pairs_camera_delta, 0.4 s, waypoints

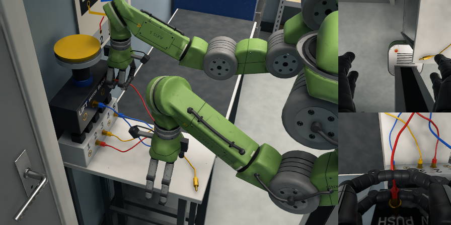R -150 -87 1207, -6 74 67, -32 63 -71, 0, tips 19 -6 129, 18 4 129, -18 12 129, -18 -12 129. L -8 151 940, -3 74 67, 30 -63 71, 126, tips 18 74 147, 18 -74 147, -18 -74 147, -18 74 147. Base. Camera 932, 3 -74 -67

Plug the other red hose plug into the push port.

R: position x=-3 y=-3 z=+0 rotation rx=+0.3 ry=-0.3 rz=+0.3 thumb thumb_x=+0 thumb_y=+17 thumb_z=-14 index index_x=+0 index_y=-28 index_z=-24 middle middle_x=+0 middle_y=-28 middle_z=-22 ring ring_x=+0 ring_y=+29 ring_z=-23 | L: position x=-1 y=+0 z=+1 rotation rx=+0.0 ry=+0.1 rz=-0.1 | base forward=+0 left=+0 turn_left=+0.0
